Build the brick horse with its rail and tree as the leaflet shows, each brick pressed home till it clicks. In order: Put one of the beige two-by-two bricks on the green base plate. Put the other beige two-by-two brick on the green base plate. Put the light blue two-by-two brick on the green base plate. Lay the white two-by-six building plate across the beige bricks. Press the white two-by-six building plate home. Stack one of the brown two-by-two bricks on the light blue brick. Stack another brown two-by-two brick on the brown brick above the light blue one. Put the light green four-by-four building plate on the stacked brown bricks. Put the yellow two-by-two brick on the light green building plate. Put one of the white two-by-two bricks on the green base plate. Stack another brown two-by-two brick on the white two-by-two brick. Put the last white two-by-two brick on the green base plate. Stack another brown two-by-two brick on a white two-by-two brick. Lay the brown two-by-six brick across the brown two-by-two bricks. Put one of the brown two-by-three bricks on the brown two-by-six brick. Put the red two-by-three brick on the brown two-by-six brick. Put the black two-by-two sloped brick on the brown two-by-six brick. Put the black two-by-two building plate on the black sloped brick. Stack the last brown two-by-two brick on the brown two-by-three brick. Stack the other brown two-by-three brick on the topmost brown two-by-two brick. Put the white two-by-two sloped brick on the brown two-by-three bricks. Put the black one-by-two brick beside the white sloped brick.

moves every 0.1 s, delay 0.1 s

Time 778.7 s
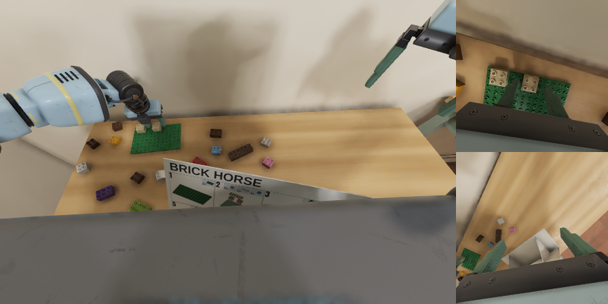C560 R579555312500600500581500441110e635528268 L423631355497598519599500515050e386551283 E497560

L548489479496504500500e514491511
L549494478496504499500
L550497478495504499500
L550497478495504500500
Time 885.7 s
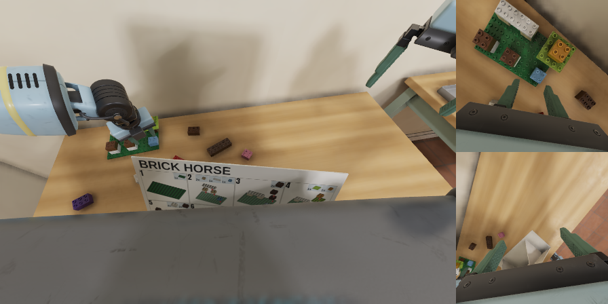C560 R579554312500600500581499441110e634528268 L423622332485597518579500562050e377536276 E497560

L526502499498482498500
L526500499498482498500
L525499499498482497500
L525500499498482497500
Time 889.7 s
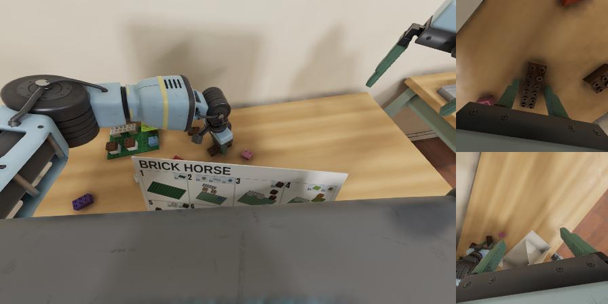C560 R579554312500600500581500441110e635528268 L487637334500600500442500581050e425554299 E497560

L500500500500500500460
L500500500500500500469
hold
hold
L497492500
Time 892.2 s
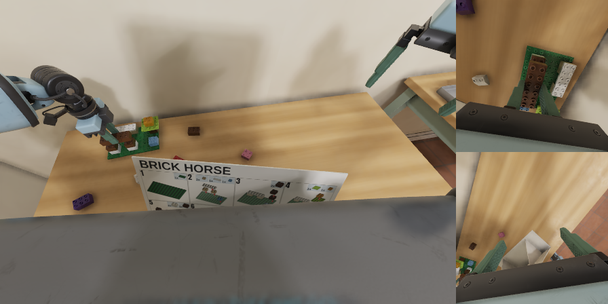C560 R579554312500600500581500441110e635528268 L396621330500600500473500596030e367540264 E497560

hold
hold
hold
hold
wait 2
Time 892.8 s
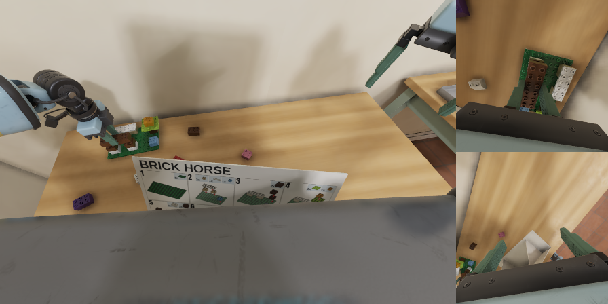C560 R579554312500600500581500441110e635528268 L395623330500600500473500596030e367541264 E497560

hold
L500503499499500499500
L500506499
L500507500
L500506500
L500508500
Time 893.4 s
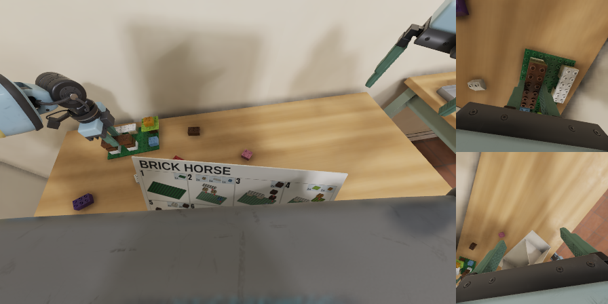C560 R579554312500600500581500441110e635528268 L395625330501600499473501596030e368542264 E497560

L500511500
L500512500
hold
L500506500
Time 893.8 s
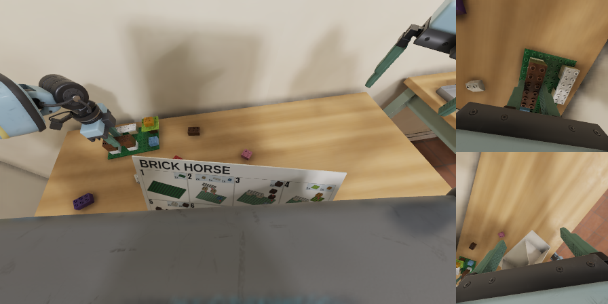C560 R579554312500600500581500441110e634528268 L395626331500600500473501596030e368543265 E497560

L500503500
L500502500
hold
hold
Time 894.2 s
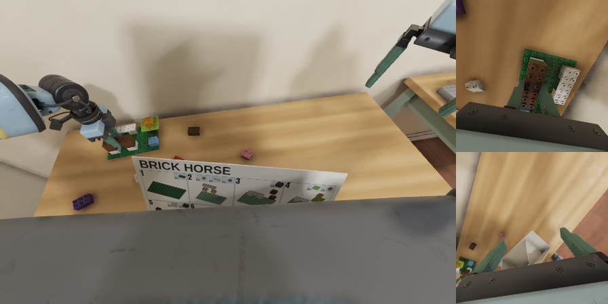C560 R579554312500600500581500441110e635528268 L395626330500600499473501596030e368543265 E497560

L500502500500500500520
hold
hold
hold
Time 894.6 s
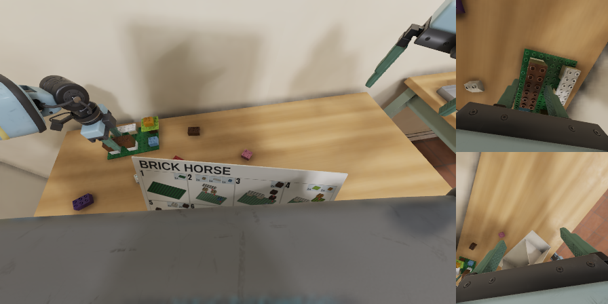C560 R579554312500600500581500441110e635528268 L395627330500600499473501596050e368543265 E497560

L503492501
L508479502
L521474507500501500500
L537480512500503500500
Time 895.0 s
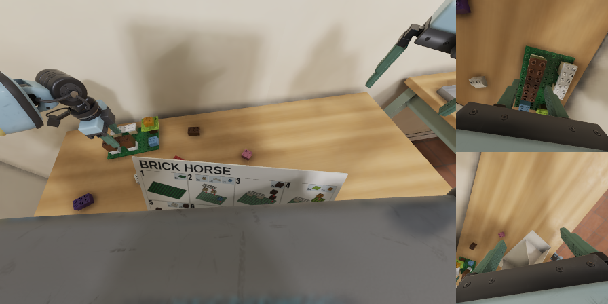C560 R579554312500600500581500441110e635528268 L398621331500600499473501596050e368541265 E497560

L549490516499504500500e524494529
L554496518500505500500e529496532
L554500518500505500500e532498531
L553502517500506500500
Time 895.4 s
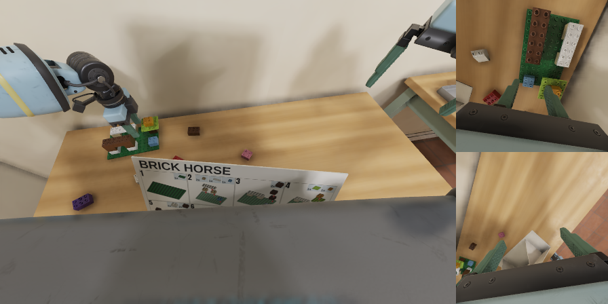C560 R579554312500600500581499441110e634528268 L418617339500600499479501598050e377539275 E497560

L553502517500506500500
L553502517501505500500
L553503517501505500500
L553507517500506500500
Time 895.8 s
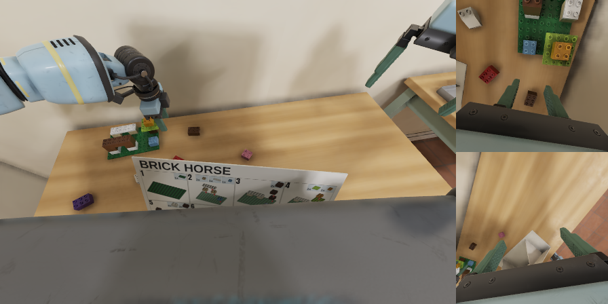C560 R579554312500600500581500441110e635528268 L441618347500600500487500599050e392540288 E497560

L545515515500505500500
L532526510501504500500
L518527506
L507518503
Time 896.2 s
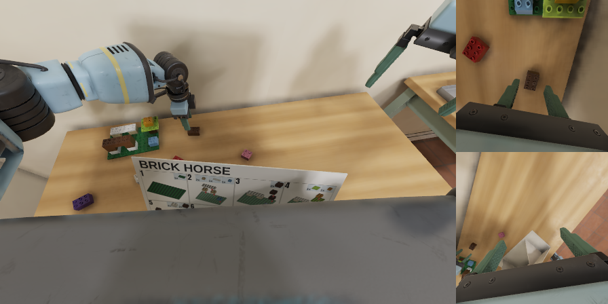C560 R579554312500600500581500441110e634528268 L458626352499600499494501600050e410546297 E497560

L501509501
hold
hold
hold
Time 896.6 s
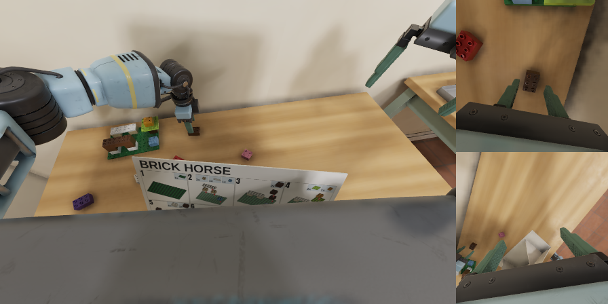C560 R579554312500600500581500441110e635528268 L459630353500600500494500600050e412549297 E497560

hold
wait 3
L499509499
L498518499
L498521499
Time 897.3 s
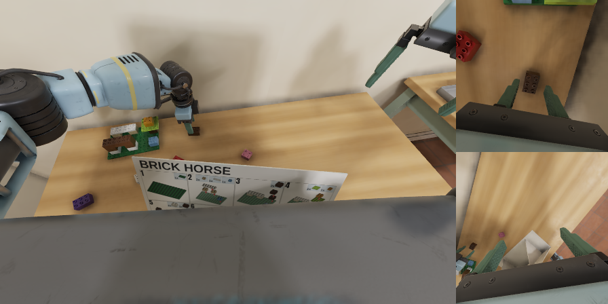C560 R579554312500600500581500441110e634528268 L458632353500600500494500600050e412550297 E497560

L500515500
L500509499
L500503500
hold
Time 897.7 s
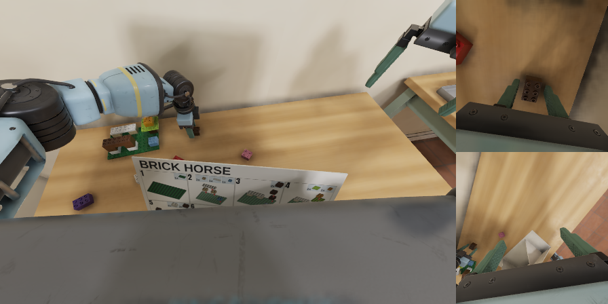C560 R579554312500600500581500441110e634528268 L458638352500600500494500600050e414554297 E497560

hold
L500500500500500500460
L500500500500500500460
L500500500500500500460
L500500500500500500464
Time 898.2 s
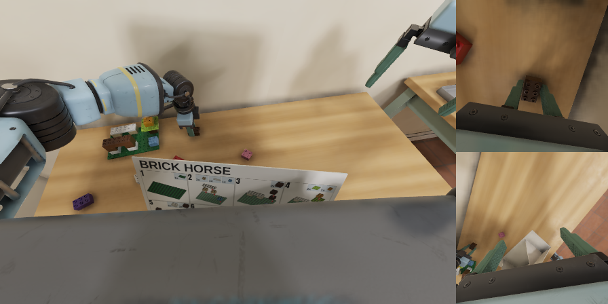C560 R579554312500600500581500441110e635528268 L458638353500600500494500600031e414554297 E497560

hold
hold
L499498500
L497487499
L492475497e487481499
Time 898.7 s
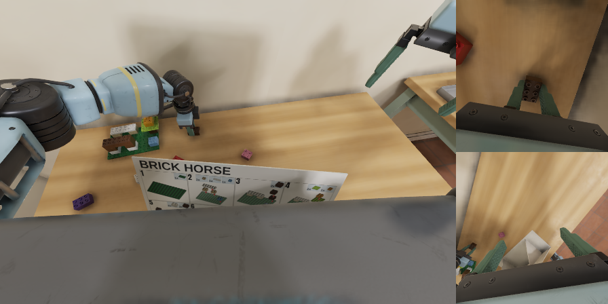C560 R579554312500600500581500441110e634528268 L458637352500600500494500600030e413554297 E497560

L480470493500498499500
L467473488499497500500
L458479486499496500500
L455484485500495500500
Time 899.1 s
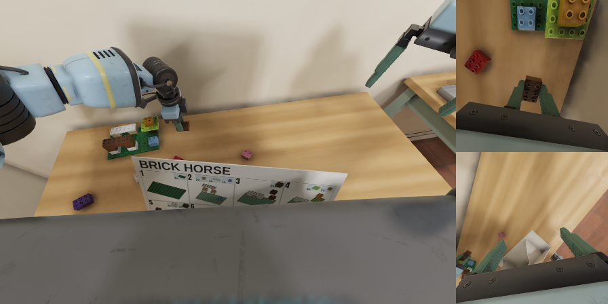C560 R579554312500600500581500441110e635528268 L448625349500600500491500600030e403546294 E497560

L454487485500494500500
L454488485500494500500
L454488485499494500500
L454488485499495500500e469490474
